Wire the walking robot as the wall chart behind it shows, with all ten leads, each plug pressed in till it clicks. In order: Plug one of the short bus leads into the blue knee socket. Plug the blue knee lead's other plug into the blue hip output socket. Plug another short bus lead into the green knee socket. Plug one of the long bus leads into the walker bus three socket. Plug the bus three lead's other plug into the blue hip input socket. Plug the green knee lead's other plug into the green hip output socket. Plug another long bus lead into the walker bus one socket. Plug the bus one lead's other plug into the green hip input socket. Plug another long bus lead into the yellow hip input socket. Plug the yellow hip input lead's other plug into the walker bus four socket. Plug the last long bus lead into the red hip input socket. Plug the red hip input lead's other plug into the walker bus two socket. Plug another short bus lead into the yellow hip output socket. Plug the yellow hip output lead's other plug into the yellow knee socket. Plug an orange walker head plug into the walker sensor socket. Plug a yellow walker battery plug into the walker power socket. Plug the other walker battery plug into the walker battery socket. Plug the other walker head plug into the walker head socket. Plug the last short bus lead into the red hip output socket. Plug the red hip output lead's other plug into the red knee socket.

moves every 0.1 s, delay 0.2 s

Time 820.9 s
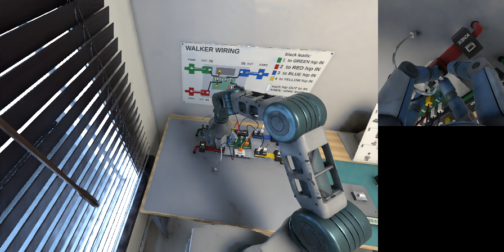C549 R534676376502600499515500599002t500486656i527500660m500507654r449500657e558576319

hold
hold
R500502500
R500500500
R500499500
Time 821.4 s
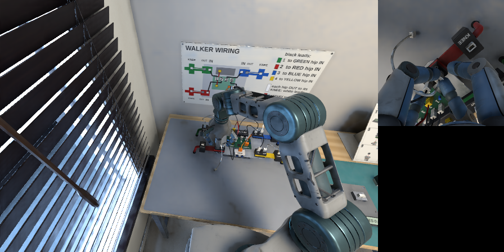C549 R534677376502600499515500599002t500486656i527500660m500507654r449500657e558576319

hold
hold
Rt500502497m500494495
Rt500490499m500506500
Rt500492498
Rt500491498m500506500
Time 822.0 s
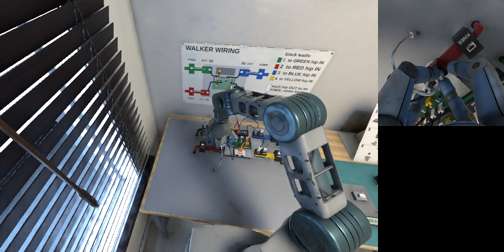C549 R534676376502600499515501599006t500483655i527500660m500508653r449500657e558576319

Rt500497501i501500500m500507501
Rt500499503i502500499m500509503
Rt500501503i503500498m500506503
hold
hold
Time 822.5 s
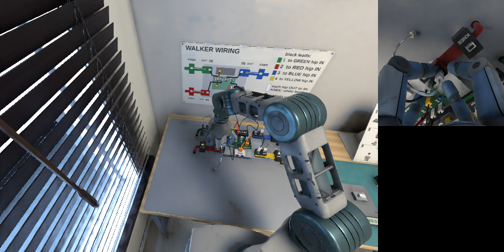C549 R534676376502600499515501599023t500475656i528500659m500518655r449500657e558576319

R500490500500500501500m500500501
R500478500501500502500
R499466499501500502500
R498461496500498501500
R497466487499493500500
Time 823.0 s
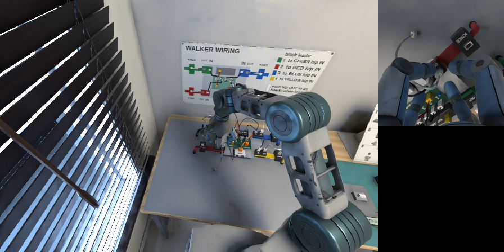C549 R534670376501600500515500599025t500476657i530500658m500520657r449500657e560572316

R496475476499487500500
R496488468500482500500
R496498463500479500500
R495504461499477500500
R495504462499478500500
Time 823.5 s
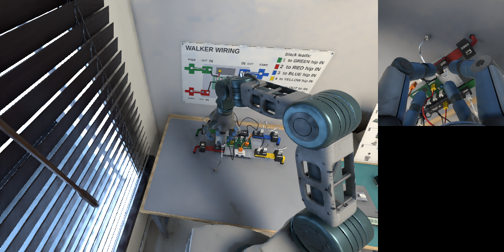C549 R532657365500600500493500600024t500476657i530500658m500520657r449500657e563564304

R496503467499481500500
R498502475499485500500
R499501486499492500500
hold
hold
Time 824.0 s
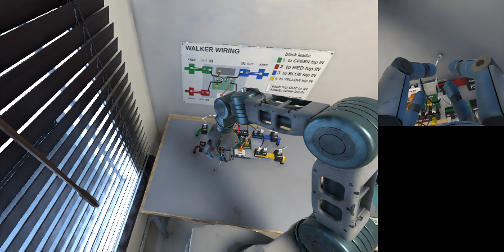C549 R530659348500600500460500592024t500476657i530500658m500520657r449500657e565560294

R500500501500500500500
hold
Rt500504500i493500500r510500500
Rr506500502
Ri493500500r506500502
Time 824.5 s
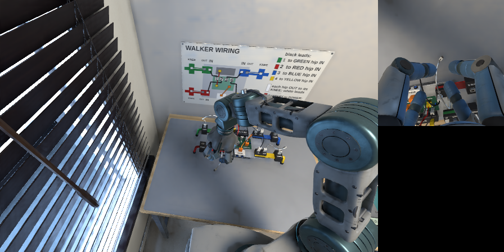C549 R530659347500600500459500591023t500478657i528500658m500520657r453500658e565560294

Ri494500499r506500501
Rr508500500
Ri497500500r509500500
Rr509500500
Rr509500499
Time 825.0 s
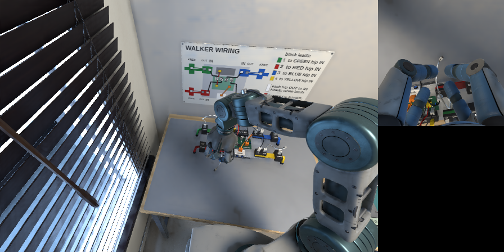C549 R530659347500600500460500591021t500480657i520500657m500520657r463500659e565560294

Rr510500499
Rr509500499
Rr506500499
hold
hold
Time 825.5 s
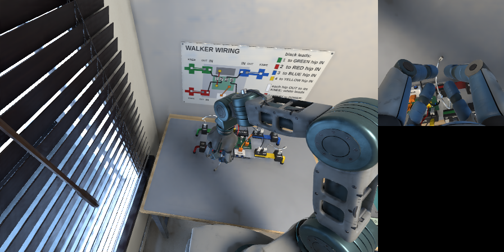C549 R530659347500600500460500591021t500480657i520500658m500520657r475500658e565560294

R503512499506498503500e504502491
R507524498511496507500e510502482
R510533496514494508500
R510538498514494508500
R507539501512495507500
